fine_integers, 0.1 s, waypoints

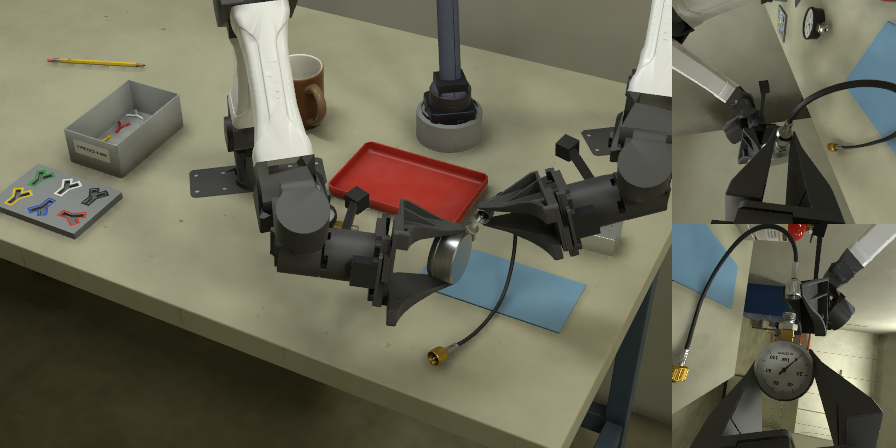R 446 -98 143, 22 97 -13, -26 18 95, 62. L 380 -37 144, -7 -97 -24, 24 22 -95, 19. Camera 1406 -337 969, -78 9 -62, 13 99 -3
44568,-9836,14309,-812,21359,18161,6209,37962,-3689,14407,3585,23790,-18699,1906

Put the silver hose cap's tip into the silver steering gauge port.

44591,-9902,14260,-762,21395,18123,6099,38918,-4449,14355,3509,23762,-18908,1421
